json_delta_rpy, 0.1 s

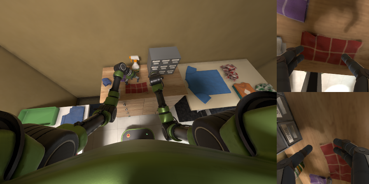R 590 -175 265, 27 -4 -96, -95 15 -27, 50, tips 0 -34 146, 12 33 147, -12 33 147. L 600 15 253, 2 -5 -100, 11 -99 5, 90, tips 0 54 145, 12 -53 147, -12 -53 147. Base. Camera 97 -5 1015, 45 -4 -89, -8 -100 0

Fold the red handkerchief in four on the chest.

{"right": {"position": {"x": -6.6, "y": -2.8, "z": 0.5}, "rotation": {"roll": -0.1, "pitch": -0.8, "yaw": 0.1}}, "left": {"position": {"x": -2.2, "y": -4.3, "z": -2.5}, "rotation": {"roll": 0.3, "pitch": -0.1, "yaw": -3.5}}}
